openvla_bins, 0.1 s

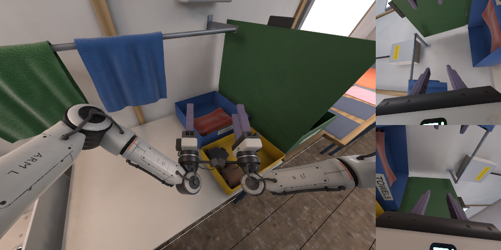R 197 -50 496, 2 -87 49, -1 -49 -87, 54. L 9 -53 499, 3 -88 48, 0 48 88, 54. Base. Head 0 45. Camera 1358, 0 -71 -71

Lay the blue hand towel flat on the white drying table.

128 128 128 128 128 128 107 128 128 128 128 128 128 108 128 128 130 128 128
